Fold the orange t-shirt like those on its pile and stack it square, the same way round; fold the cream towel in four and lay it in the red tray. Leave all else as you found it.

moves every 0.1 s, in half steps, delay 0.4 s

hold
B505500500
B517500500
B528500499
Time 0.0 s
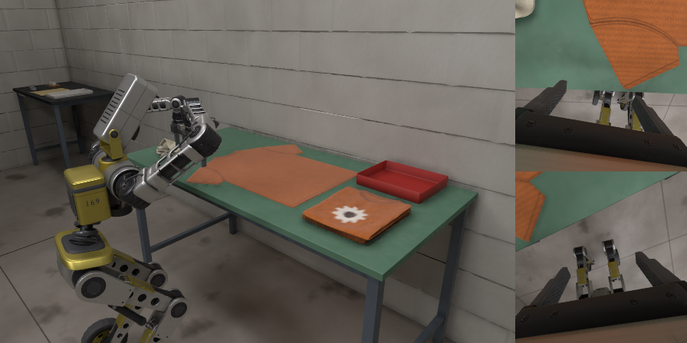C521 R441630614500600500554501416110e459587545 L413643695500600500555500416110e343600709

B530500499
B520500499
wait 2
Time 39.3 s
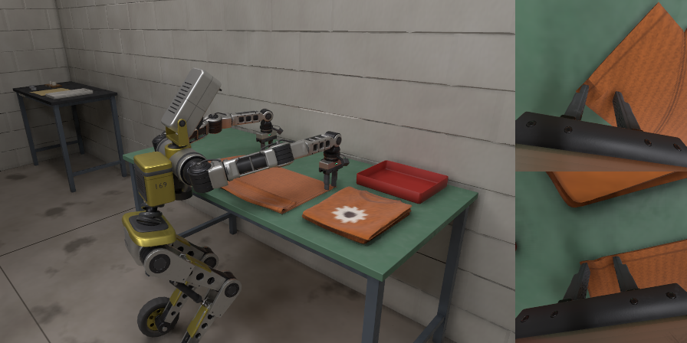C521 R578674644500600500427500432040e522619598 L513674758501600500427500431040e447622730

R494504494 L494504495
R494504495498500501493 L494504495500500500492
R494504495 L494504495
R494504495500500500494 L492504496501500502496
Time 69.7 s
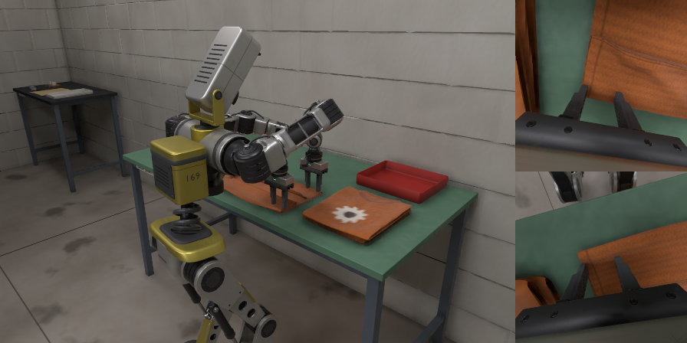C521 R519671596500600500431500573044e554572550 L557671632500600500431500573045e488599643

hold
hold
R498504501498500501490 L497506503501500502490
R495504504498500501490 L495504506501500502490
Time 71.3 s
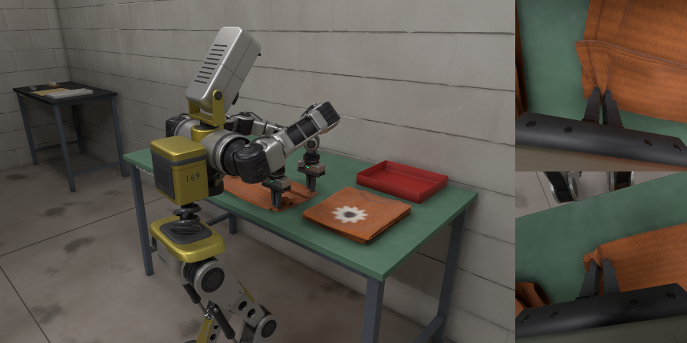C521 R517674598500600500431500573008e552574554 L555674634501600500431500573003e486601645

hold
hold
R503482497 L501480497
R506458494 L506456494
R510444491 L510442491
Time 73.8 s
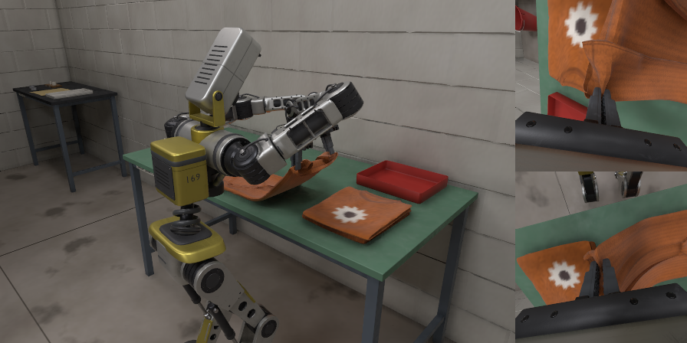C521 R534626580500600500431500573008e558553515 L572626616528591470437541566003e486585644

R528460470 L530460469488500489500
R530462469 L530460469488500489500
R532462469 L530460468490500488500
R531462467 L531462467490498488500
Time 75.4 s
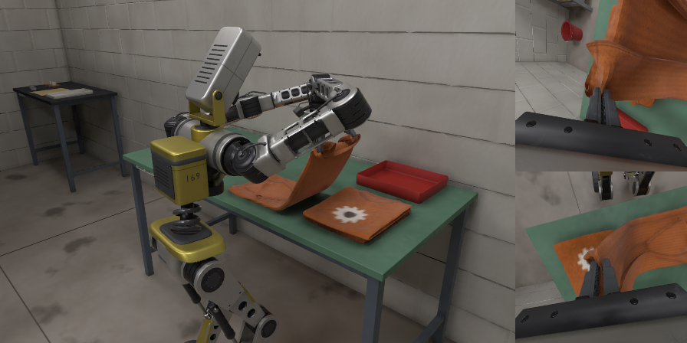C521 R550605564500600500431500573008e557553492 L588605600544577454447564556003e494581632

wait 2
R479494521 L481492521503500503500
R461490542e489470545 L461488542507500508500e475482535
R451490551 L450488554509500510500e469480541
R451492549 L451492549509500510500e470486539
R452496547 L454498546509500510500e471488534
R452500549 L452500549509500510500
R453504551 L451504549509500508500
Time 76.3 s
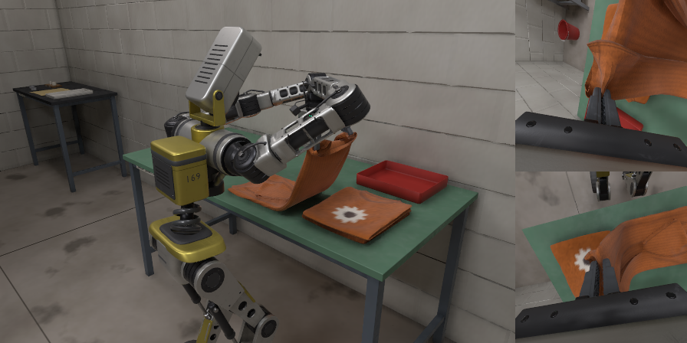C521 R546604568500600500431500573008e556550496 L584604604542579456445561557003e492579636

R453508551 L452508549509500508500
R452514549 L454514548507500508500
R456518546 L456518546507500508500
R459526542 L460528544506502506500
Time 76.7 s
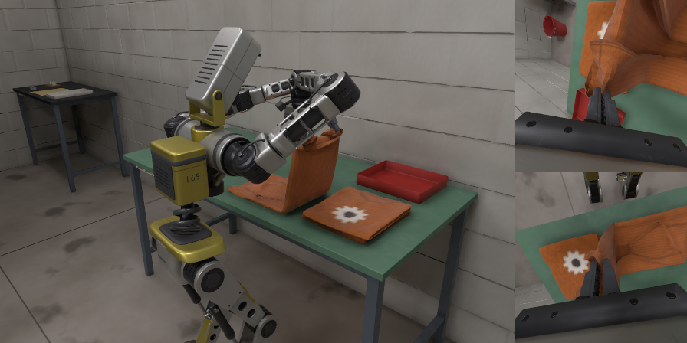C521 R536603578500600500431500573008e553546509 L574603615537585462441553561003e485576644

R460534540 L461536542504502505500e464510532
R462542539 L462542539503500503500
R464546539 L463544537
R465548536 L463548537501500502500
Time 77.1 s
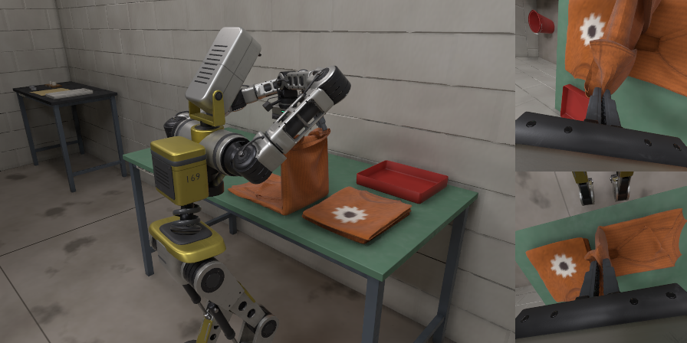C521 R526606589500600500431500573008e550544521 L564605625532589467439546564003e477577651

R465546536503500503500 L465546536501500502500
R465546536e483514545 L465546536
R465546536e479514547 L465546536
R465546534503500501500e481518546 L465546536
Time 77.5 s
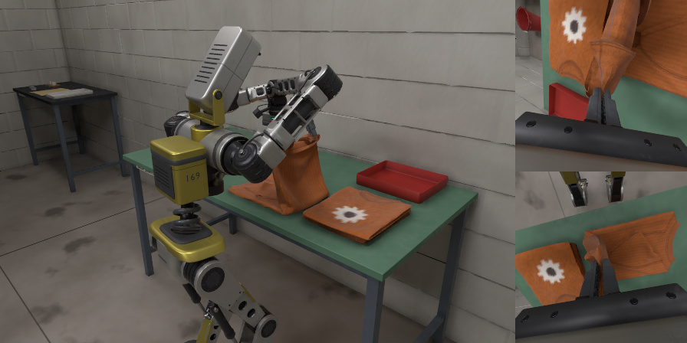C521 R518614598500600500431500573008e547545533 L556614634530590469438543565003e469581659

R465546534503500503500e482520543 L465548536
R465546536506500505500 L465546536
R465546536506500505500 L465546536501500502500
R465546536506500506500 L465546536
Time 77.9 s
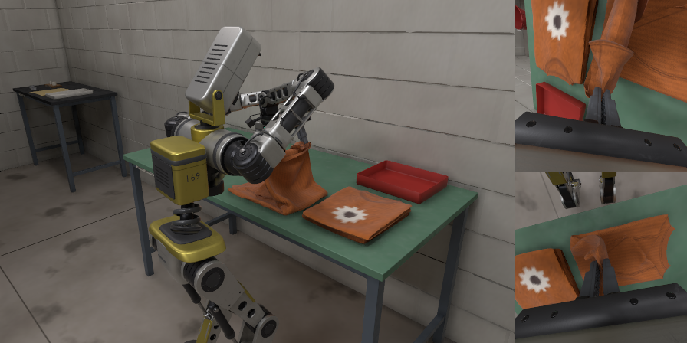C521 R510624606499600501431499573008e543548544 L548624642530590469438543566003e461587664

R465546536506500506500 L465546536e464514511
R465546536508500506500 L465546536
R465546536508500506500 L465546536
R465546536509500508500 L465548536
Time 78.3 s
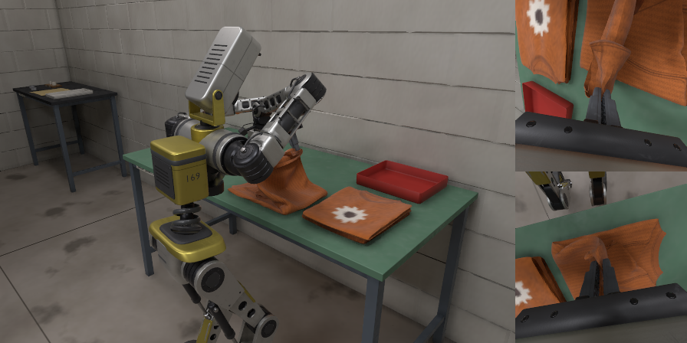C521 R503634613496600504431495572008e539553553 L541634649529591469438542566003e453592668

R465546536509500510500 L465548536
R467548534512500511500 L467548536
R467548534514500512500 L467548536
R467546534514500512500 L467548536
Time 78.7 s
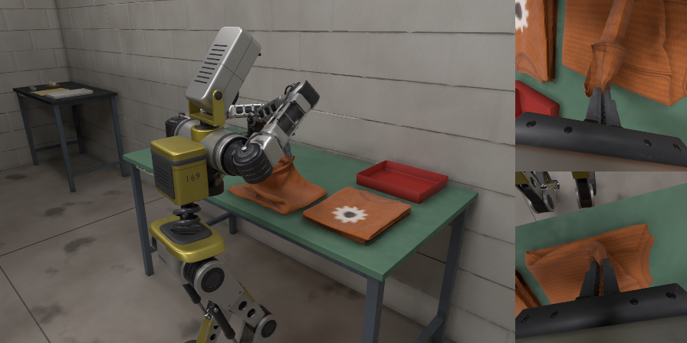C521 R495644621492599509432488572008e536560561 L533644657529591469437542566003e445596670

R470544531512500511500e504554518 L469544533
R481528521509500508500 L479528519
L494510506
hold
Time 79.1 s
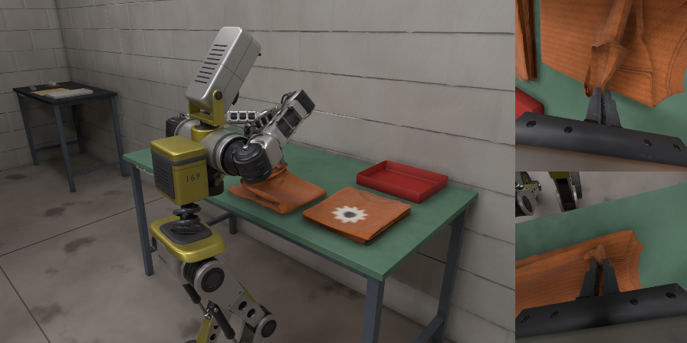C521 R488655629484597517433477571008e533568567 L526655665529591469437542566003e439600670

hold
L500500500
hold
hold
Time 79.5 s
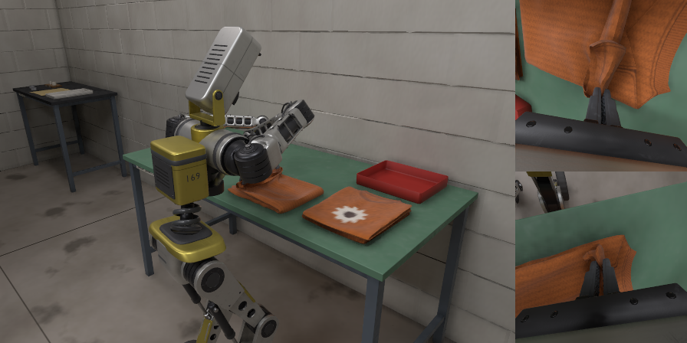C521 R484661633479595522434469569008e534575570 L522661669529591469437542566003e436603670

R492508507504500505500e509522501 L494508506
R486518515507500508500e513540502 L488518514
R485522517509500510500e509538503 L485522517
R484520516509500508500 L484520516
R484520516509500508500 L484520516
R486520515509500508500e503534503 L484520516
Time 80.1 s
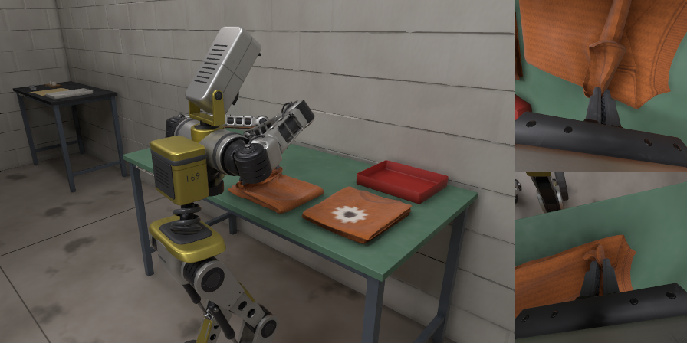C521 R483661634478595523435468568008e535577570 L521661670529591470437542566003e435603670

R492512509506500506500 L491512511
R497504503503500503500
L500500500
hold
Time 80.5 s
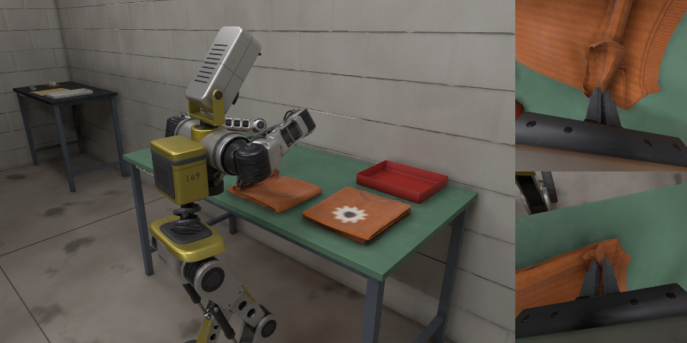C521 R480666637472591529437460566008e535584570 L518666673529591469437542566003e434604670

hold
R497498503503500501505 L497498503506500505510e503488501
R494494506503500503512 L492496507509500508517
R494492506503500503500 L492494509511500509500
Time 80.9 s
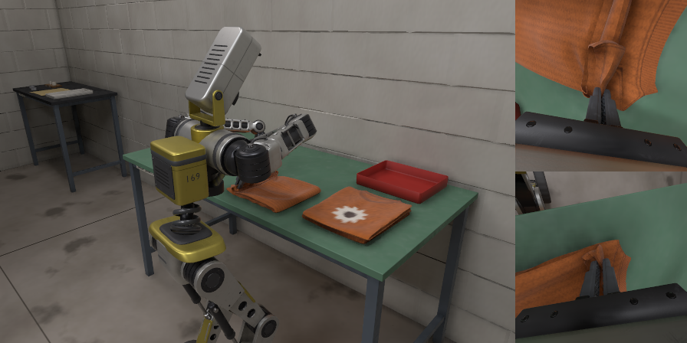C521 R479668638469590532438456565007e536587570 L517667675529591469437542566003e433605670

R494492506503500503510 L492496509512500511510
R494492506503500503500 L494494508512500511500
R494494506503500503510 L492496509510500512510
R494494508503500503500 L490496509510500512500
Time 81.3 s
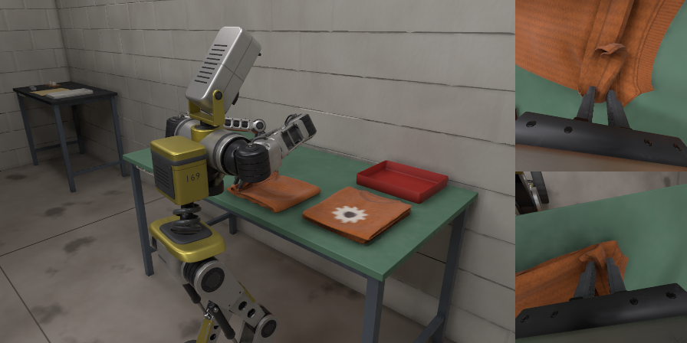C521 R478667639468589533439454564019e536587570 L516667676526593473436537567020e433603671

R494494508503500503500 L492494509511500509500
L497496503506500506500
R498498501
hold
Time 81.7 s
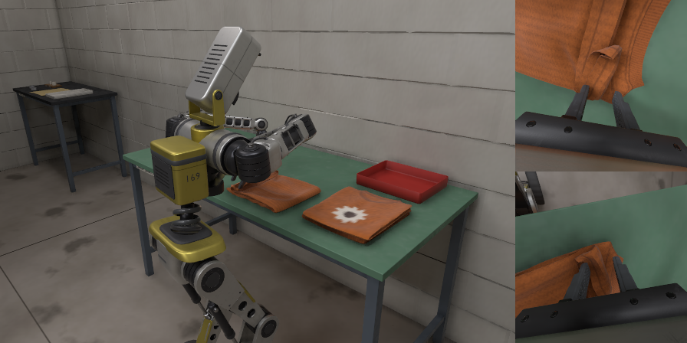C521 R477665640466587535440452563039e536587570 L514666678518597481433526570040e435602671

L498500501
R500498500500500500513 L497498499503500501512
R506486500503500501500 L498492492511500509500
R512474498503500503512 L500484485519500519516
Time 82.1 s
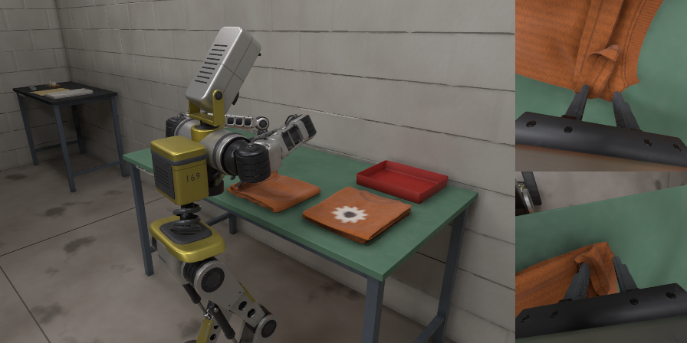C521 R476665641465587536440450563039e536587570 L513665678514598485432521571040e436600671

R518474496 L503484482524500524500
R519482494503500501505 L503488482524500524505
R520492491503500503500 L506496479524500522500e550482493
R524500490 L509502476521500521500
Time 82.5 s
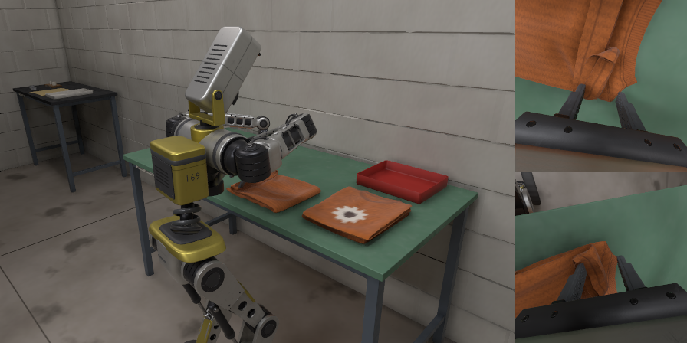C521 R477663641465586537440449562064e537587570 L513664677510599490432514572065e436600671

R524510488501500502500 L513512475519500519500
R522518489503500501500 L514520479516500516500
R511526494503500503500 L505528490510500512500
R499528504503500503500 L495526504506500506500
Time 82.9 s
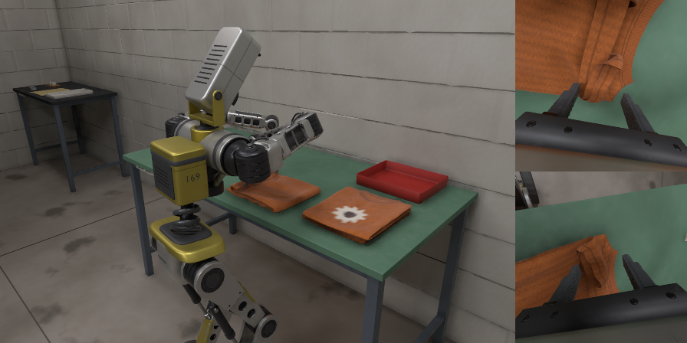C521 R481660640463585538442447561070e541585566 L514663673493599508431489572070e445596670

R488520514503500503500 L485518513
R479506521503500503500 L481506519
R474500525503500503500 L474500525
R471500528503500503500 L472500530
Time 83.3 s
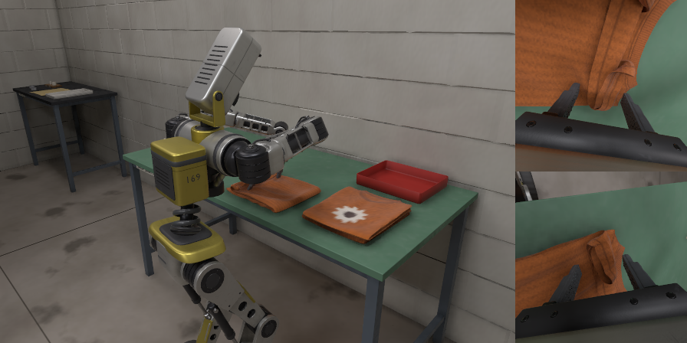C521 R484664638462583540443445560070e545587564 L516667670482597518433475570070e455596667

R468500531503500503500 L470500532
R469498533503500503500 L469500533
R470498532505500503500 L468500531
R472498530506500505500 L470500531
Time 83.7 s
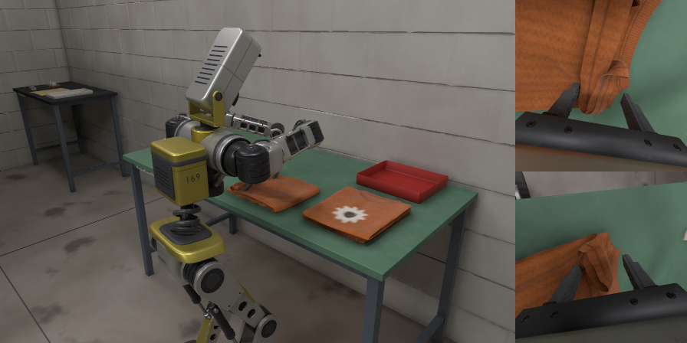C521 R480665643460582542444442559070e542591566 L511668674482597519433474570070e452597668

R473498527506500506500 L472498530e472492505
R475496527506502506500 L472498530e474490504
R478494524506502505500 L476496524
R483492518503500503500 L481494519499500498500
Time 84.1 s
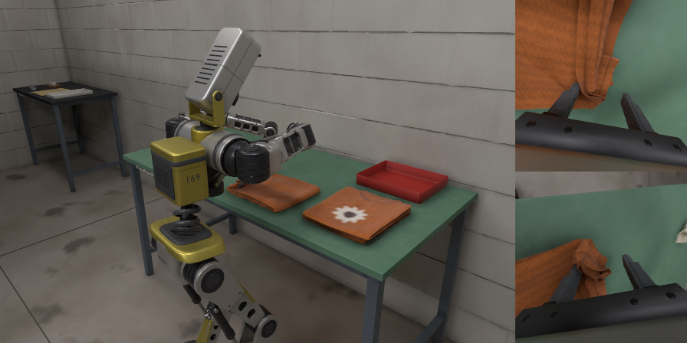C521 R473665650458579544445439557070e536595571 L504668681482597518433474570070e445597670

R489480512 L487482512497500497500
R494470506 L490470509497500497500
R495460504 L495460506497500497500
R495458504 L495456506497500497500
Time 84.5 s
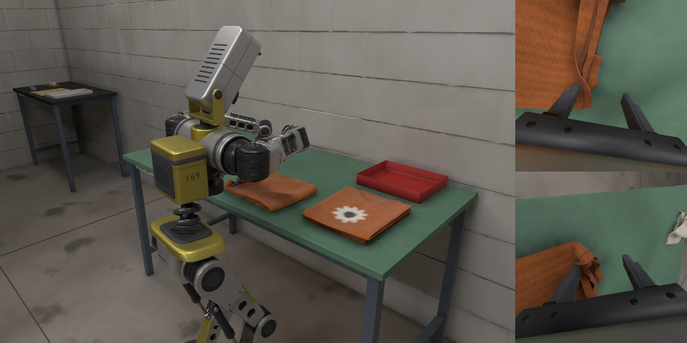C521 R468664655455576547448435555070e532597573 L499668687482597518433475570070e440596671

R499470503 L499470503
hold
hold
hold
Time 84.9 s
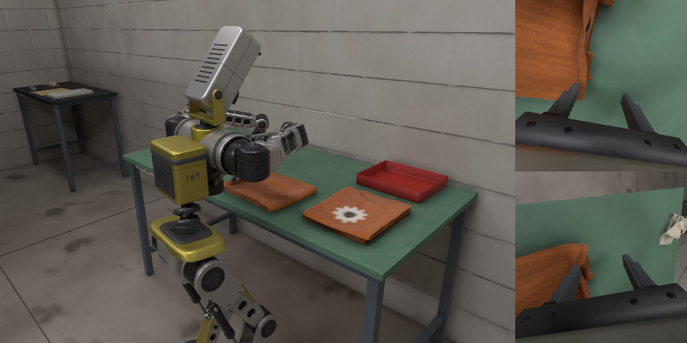C521 R467657657455576547448435555070e531595574 L497661689485598516433478571070e436594671

hold
R524492469493500492497 L527488479494500495497
R550484438484500484496 L555474455491500492495
R562480426481500481500 L568470443491500492500
R561484426479500479500 L567474445491500492500e546488492
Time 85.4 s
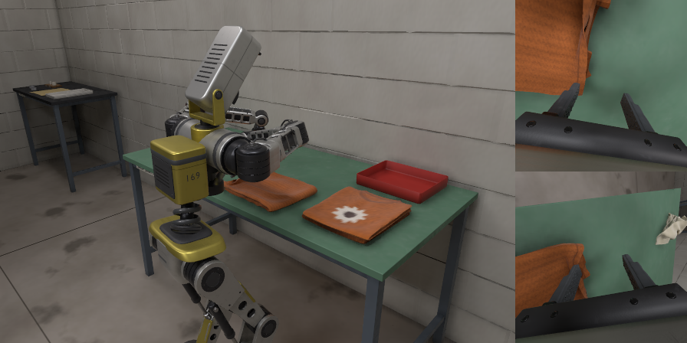C521 R467655657455576547448435555070e531593574 L497658689486598516433479571070e434593671

R559490427477500480500 L565480446491500490500e546492492
R559492427477500480495 L566482443491500490496e545496490
R559494429479500479500 L565486441491500490500e543498489
R558498431479500481500 L563490442491500490500e548502487
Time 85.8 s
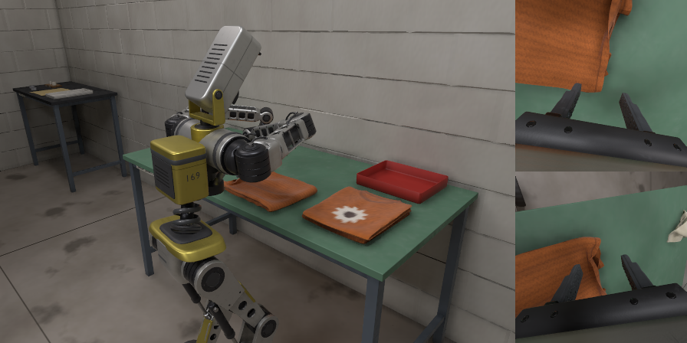C521 R475652646462583540443444560066e537584569 L506654681490599511432485572065e440592670

R557500434480500483500 L563496442491500492500e551504484
R555502436483500485500e510482484 L562500443494500495497e554500479
R554504439486500488500e521482468 L561504441
R555506441488500489497 L559506441
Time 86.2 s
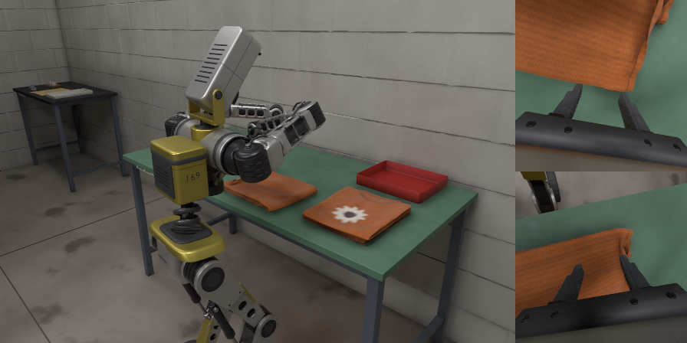C521 R487650631475593527436463567061e543574563 L520650669496600504431494572061e450591668

R553510443488498489500 L559510441
R550514444488498489500 L559512441
R550518444488500489500 L561516441
R550518446488500489497 L560518439502500499497
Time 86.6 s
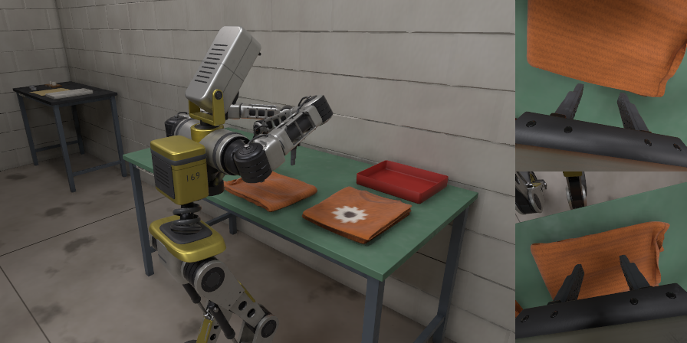C521 R499650618486598515433479571061e547569556 L534650657500600500431500572058e462591664

R551522448488500489500 L558524438e559508448
R546524454491500490500 L553526441499500498500
R527516473494500494500 L535516464
R510504491
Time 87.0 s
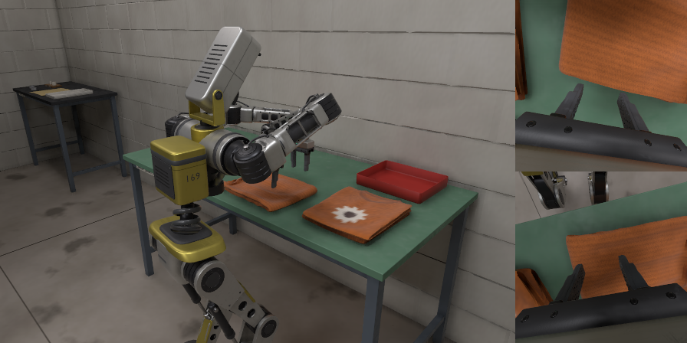C521 R510653605493600507431490572058e552566549 L547652644500600500431500572058e476593655

hold
hold
hold
L500500500
